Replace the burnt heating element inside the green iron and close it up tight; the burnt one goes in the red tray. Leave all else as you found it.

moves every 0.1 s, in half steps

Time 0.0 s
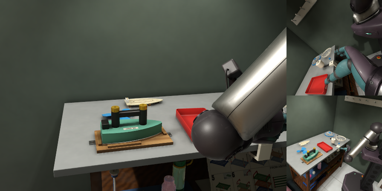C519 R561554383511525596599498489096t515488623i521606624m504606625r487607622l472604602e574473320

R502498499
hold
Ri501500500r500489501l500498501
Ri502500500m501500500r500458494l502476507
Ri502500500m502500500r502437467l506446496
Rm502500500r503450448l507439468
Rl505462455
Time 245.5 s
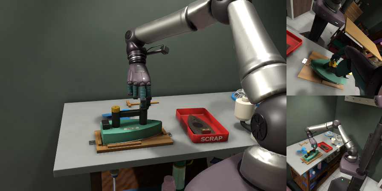C519 R500575448501600500507500400018t515529624i524561626m506562625r490541561l479540555e555496421

R502498499503622501500
R502498499501638502500r500500497l500501498
R500498500501646502500
R500500500501648502500r500501497l500501498e552422417
R500498500501648502500
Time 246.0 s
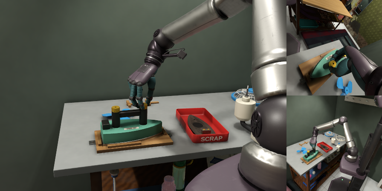C519 R500575447501600500422501438018t515528624i524560626m506562625r491541557l479541552e569485410

R503500501501648502500
R503500501501648502500r499501499l500501499
R503500501500648500500
R504500501502634499500
R504500501502616499500
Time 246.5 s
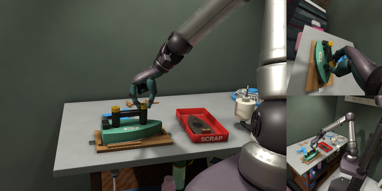C519 R499576447501600499406501533017t515529624i524560625m506562625r490542556l478542551e568470388

R506500500503600501500
R506500500503588501500
R504500501502572499500
R504500501502560499500e437490446
R504500501502550499500
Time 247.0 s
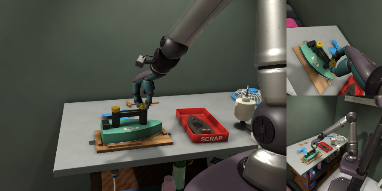C519 R499575447500600500438500578017t515529624i524561626m506563625r490542556l478542551e555464374

R504500501502548499500
R504500501499546498500e433502454
R504500499499548498500
R504500501499552498500e424508452
R506500498501556497500e422512451
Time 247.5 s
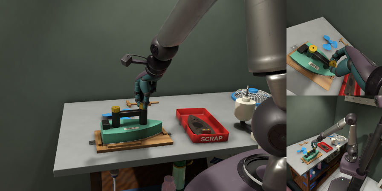C519 R499575447499600499468500595017t515529624i524561626m506563625r490542556l478542551e542465364

R506500500501560497500
R506500500501562497500e421522455
R506500500501576496500
R506500500501600496500t503512497i498491497m500493497r500501500e395548457
R504500499501624496500
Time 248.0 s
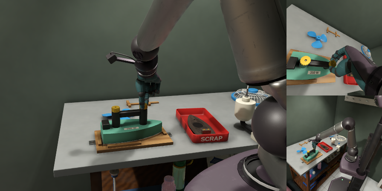C519 R499576448499600499522501598017t516529624i524561626m506562625r490543556l478542551e525470355

R504500499501640497500
R504500499501646497500
R503500497501648497500
R503500497499646498500
R501500497499646498500
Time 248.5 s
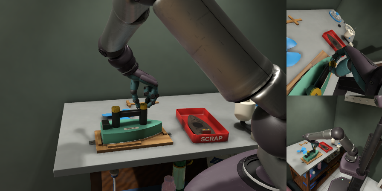C519 R500575448500600501595500532017t516528624i524560625m507561625r490543556l478542551e502486357

R501500497498646501500
R501500497498646501500
R501500497498630501500t500508498i499496499m500497499
R501500497498596501500t500501500i500499500m500499500
R499500498498560501500t500498500i500502500m500502500
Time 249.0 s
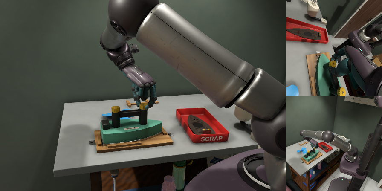C519 R500575448501600501585500447019t516528624i525561626m507563625r490543556l478542551e494501376

R501500497498530501500t501496500i500504500m500503500
Rt500494500i500509500m500506500r500499502l500499501
Rt500497500i499509499l500498503
Rt499500500i499505500r500498506l501498506
Rr500499504l500499504
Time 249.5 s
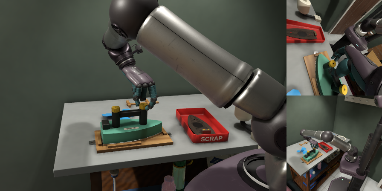C519 R500576447501600500580499439031t516524624i524570625m507569625r490541561l478540556e495502379

R503498501500498500500i500499500l500500503
R503498501501486502500r500500502l500500502
R504498501501470502500
R504498499501434502500r500500502
R504498499501398502500r500500502l501500501
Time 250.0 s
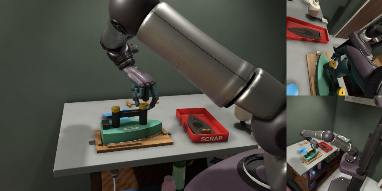C519 R500576448499600500591501458030t515524624i524569625m507569625r490541564l478540558e495500376

R501498497500370500500r500500502
R504496499502358499500
R504496499501352497500r500499501l500499501
R502498499501352497500
R501500497501350497500
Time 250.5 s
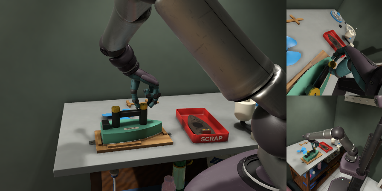C519 R500575448499600500585501553030t515524624i524569625m507569625r490540566l478539560e503486357

R501500497502352499500
R501500497502352499500
R501500496501354502500
R501500496503376501500
R501496497503404501500
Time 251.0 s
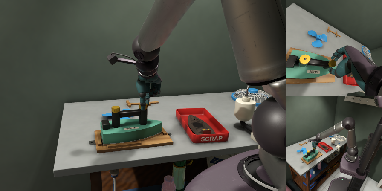C519 R500576448500600499504501600030t515524624i524569625m507569625r490540566l478539560e526469356

R501496497503428501500
R502496499503438501500
R502496499501444502500e573484544
R503496501501446502500
R503496501501450502500
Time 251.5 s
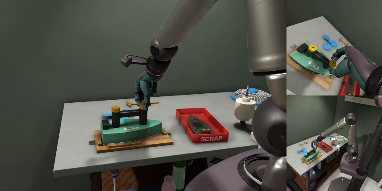C519 R500576447500600499462501592030t515524624i524569625m507569625r490540566l478539560e543465365

R504498501503452501500e569496546
R504496499503454501500
R502496499500454500500
R502496499500454500500e562506544
R502498499500448500500e558508545
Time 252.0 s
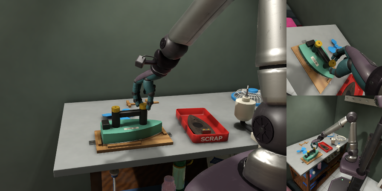C519 R500576447501600499434501575030t515524624i524569625m507569625r490540566l478539560e556465374

R502498499501434502500e560514552
R502496499501420502500
R501496502501408504500
R501496502501390504500
R502496499501372502500
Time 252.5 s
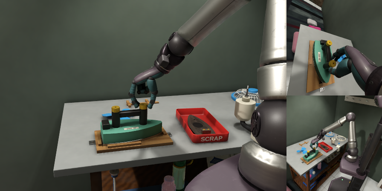C519 R499576447500600500403500524030t515524624i524569625m507569625r490540566l478539560e568469387

R502498499501360502500
R504498501501354502500
R506500500500354500500
R506502500500352500500
R504502499501352497500
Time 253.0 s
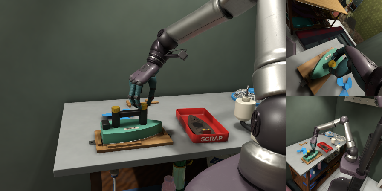C519 R500575448499600500429499429030t515524624i524569625m507569625r490540566l478539560e572484409

R504504499501352497500
R501502497501354497500
R501502497501362497500t500505500i500495500m500495500
R499500498501392497500
R499500498501426496500i500495500m500495500
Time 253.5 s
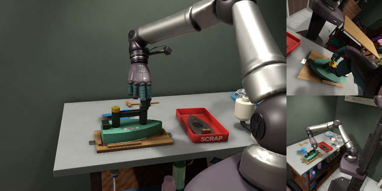C519 R500575448498600500514500401022t516528624i524565625m507565625r490540566l478539560e559497421

R500500500501460496500t500504500i500495500m500495500
Rt499499500i500495500m500499500
Rt499499500i500495500
R502500499t499504499i500499500m499497499
Rt500510498i499497499m499494498r500501498l501501498
Rt501511497i499497498r500500497
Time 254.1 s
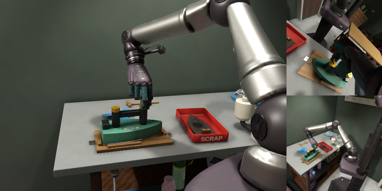C519 R500575448500600500526500403019t515529624i524562626m506563626r490540565l479539559e555498422

R501500497500510500500i499496498r500500497l501501497
R501500497500524500500i499495499m500494498r500500497
R501500496501556502500i499495499r500500497l500500498
R501500496501592502500r500500497l500500498
R501500497501622502500
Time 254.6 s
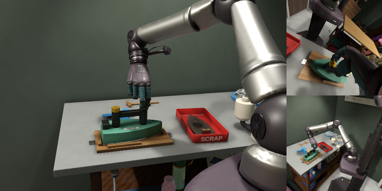C519 R500576447500600501500501400018t516529624i524561625m506562625r490540561l479540555e559496421

R499498498498640501500t500511498r500501497l500501498
R500498500498646501500l500501498e565430432
R500498500498648501500t501513497i499495498m500494498r500501498l500501498
R500500500501648502500r500501498l500501498
R502500499501648502500l500501498
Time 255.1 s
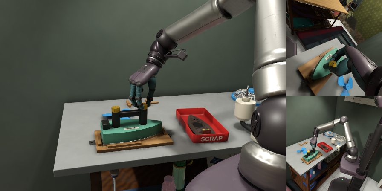C519 R500576447500600500416500446018t515529624i524561625m506562626r490541557l478541552e571482407

R503500501501646502500r499501499
R503500501500646500500
R503500501500636500500t502514496m500493497r500501499
R504500501502618499500
R504500501503602501500
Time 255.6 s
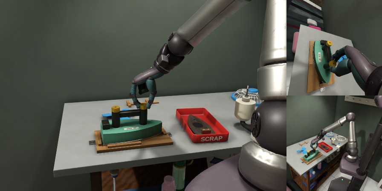C519 R499576447501600499408501540017t515530624i524561625m507563626r490543556l478542551e567468385

R504500501503588501500i499494498m499492497
R504500501503572501500
R504500499500558500500e436488449
R504500499500550500500
R504500499500546500500
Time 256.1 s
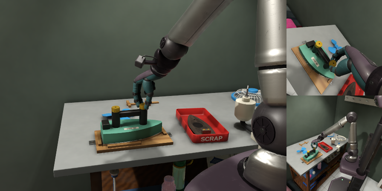C519 R499576447499600500440500580017t516531624i524562625m506563626r490543556l478542551e554464372

R504500499499546498500e431500454
R504500499499546498500
R504502501501550497500e424508452
R504500501501554497500
R504500501501558497500e422518451
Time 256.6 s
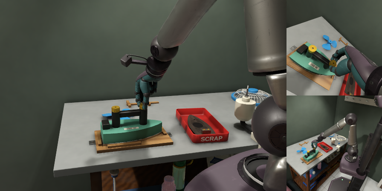C519 R499576447498600500471500596017t516531624i524562625m506563626r490543556l478542551e540465363

R504500501501560496500
R504500501501566496500
R504500501499590496500t500512497i499492498e400542456
R504500501499616496500
R504500501499636498500
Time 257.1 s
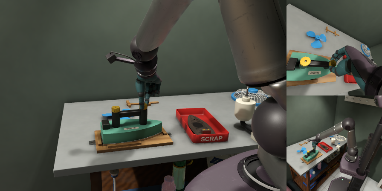C519 R499576448498600499525501597017t516530624i524561625m506563625r490543556l478542551e522471354

R504500499501644496500e375584501
R503500497501648496500
R503500497499648496500
R503500497497648499500
R503502495497646499500
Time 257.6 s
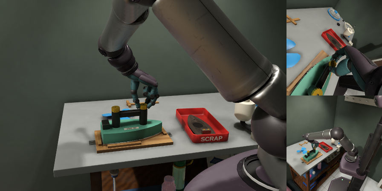C519 R500576448499600501596501528017t516529625i524560625m506562625r490543556l478542551e500488359

R503502495497646499500
R501502496496638499500t500510498i499496499m500496499
R501500497496608499500t500503500i500499500m500499500
R501500497496572501500t500499500i500501500m500501500
R501500497498538501500t500497500i500503500m500503500
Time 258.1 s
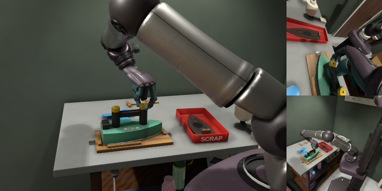C519 R500576448500600501584501445019t515528625i524561625m506563626r490543556l478542551e495501377

R501500497498516501500t500495500i500507500m500505500r500500501
Rt500495500i499508500m500506500r500497503l500499501
Rt500498500m500504500r500498506l501498505
Ri500502500r500499504l500498504
Rr500500506l501499506
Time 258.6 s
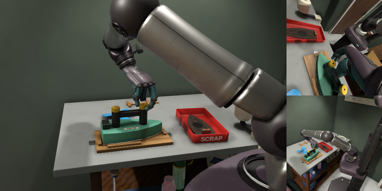C519 R500576447500600500580500439031t515523625i524570625m506570626r490540561l478540555e495501379

R502500499500490500500
R504498501500476500500r500500504l501499504
R504498501500444500500l500500502
R504498501500408500500l500500501
R502498499500378500500
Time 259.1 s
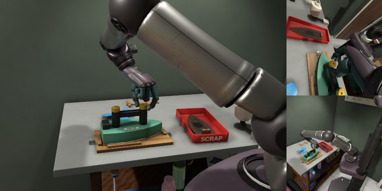C519 R500576448500600500592500461031t515524625i524569625m506570626r490540566l479539560e495499374

R501498497500360500500
R501498497502354499500
R502498499502352499500
R502498499502352499500
R502498499502352499500
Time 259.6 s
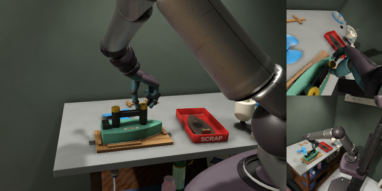C519 R500576448499600499583501556031t515524625i524569625m506570626r490540566l479539560e505483356

R501500497502352499500
R501500496500352500500
R499500496501368502500
R501498496503396501500
R501496497503422503500
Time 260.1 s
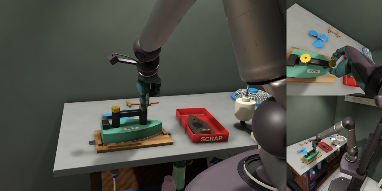C519 R500576448500600498502502600031t515524625i524569625m506570626r490540566l479539560e529468358

R501496497503436501500e575476538
R502496499501442502500
R503496501501444502500
R504496501501448502500e573490546
R504496501503452501500
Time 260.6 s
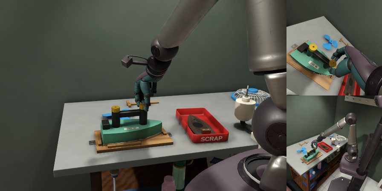C519 R500576447500600499460501592031t515524625i524569625m506570626r490540566l479539560e545464367

R502496499503452501500
R502498499502452499500e567502546
R503496501501452502500
R502496499501450502500e560508544
R502496499501438502500
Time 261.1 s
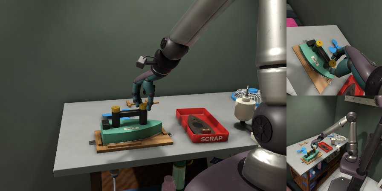C519 R500576447500600500432501574031t515524625i524569625m506570626r490540566l479539560e558465376

R502498499501424502500e560520559
R500496500501412502500
R500496500501394502500
R500496500501374502500
R503498501501362502500
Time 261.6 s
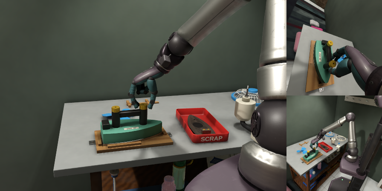C519 R499576447501600500402501518031t515524625i524569625m506570626r490540566l479539560e569471390

R504500501501356502500
R506500500501354502500
R506502498500352500500
R506502498500352500500
R504502499499352498500
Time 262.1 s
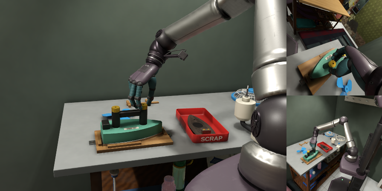C519 R500575447499600500433499425031t515524625i524569625m506570626r490540566l479539560e570486412

R502502499501354497500
R502502499501358497500t500507500i500495500m500494500
R499500498501384497500
R499500498501418497500t500507500i500495500m500494500
R499500498501454497500t500502499i500495500m500494499
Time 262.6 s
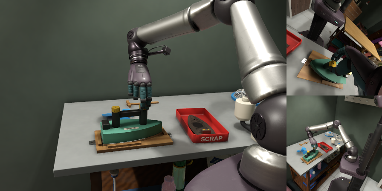C519 R500576448498600500516500401021t516529625i524565625m506565626r490540566l479539560e557497421

Ri500495500m500499499
Ri500494500
Rt499504499i499499499m500498499
Rt499509498i499498499m500495499r500500499l500500499
Rt500511497i499496498m500494498r500500497l500500497
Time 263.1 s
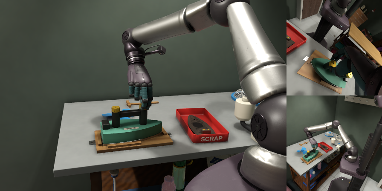C519 R500576448499600500525500403018t516529624i524562625m506563626r490540565l479539559e555498421

Rl501500497
Rr500500497
Rt499510498m500494498r500500497l501501498
R499498498l500500498
Rr500500497l500500498
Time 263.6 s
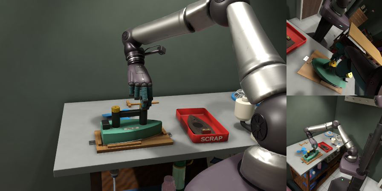C519 R500576448499600500525500403017t516530625i524561625m507563625r491540561l479540555e555498421

Rt499511497i499495499l500500498
Rr499500497l500501498
Rt500513496i498494498m499493497l500501498
Rm499492497r500501498l500501498
R501498496500506500500
R499498496499520498500r500501499l500501499
R499498496499548498500r499501499
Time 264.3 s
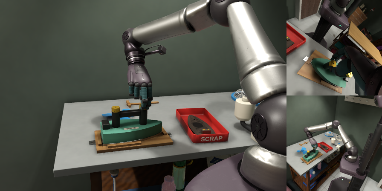C519 R500576447500600500522500402017t517530624i523561625m506562625r490541557l478541551e555497421

R499498496500586500500
R499498496500618500500
R499498496500638500500t499514496m500493498r500502499
R499496498500644500500
R499496498500646500500
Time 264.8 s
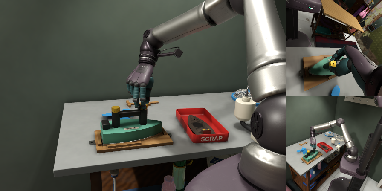C519 R500576447501600500448501414017t516529624i523561625m506562625r490543556l478542551e567489415

R499498498501648502500
R500498500501648502500
R502498499501648502500
R502498499500648500500
R502498499502638499500
